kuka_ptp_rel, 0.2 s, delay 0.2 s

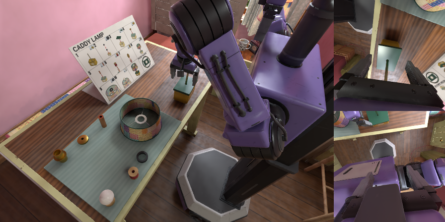R joints 140 51 115 131 108 136 -131, 147 -145 1166, 0 0 -100, 0 -100 0, 94. L joints 142 3 52 111 -22 -47 -8, 372 -64 914, 1 -21 -98, 100 4 0, 94. Torso joints 671. Base. Camera 175 546 1436, 26 -58 -77, -89 -46 5

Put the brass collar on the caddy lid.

R: PTP_REL {A1 0.00, A2 -0.26, A3 -0.09, A4 -0.12, A5 -0.03, A6 -0.11, A7 0.13}
L: PTP_REL {A1 1.13, A2 5.99, A3 -1.96, A4 0.68, A5 0.64, A6 -2.80, A7 -1.95}
L: GRIP(87.0)
